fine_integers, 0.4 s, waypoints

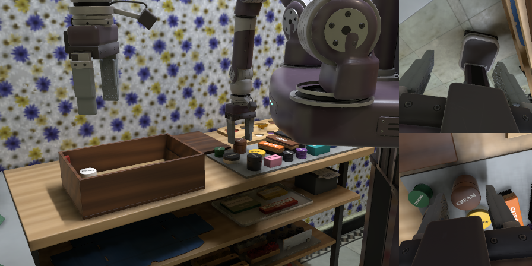R 235 -477 58, 0 0 -100, -78 -62 0, 62. L 441 215 339, 0 0 -100, 0 -100 0, 94. Camera 176 853 484, 14 -95 -29, -99 -14 -1
23502,-47678,5811,-28259,13656,61,6163,44146,21484,33855,-31403,1,29,9400

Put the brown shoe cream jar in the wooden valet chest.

23507,-47689,4641,-28264,13664,33,6163,44130,21494,33858,-31406,-20,31,9400
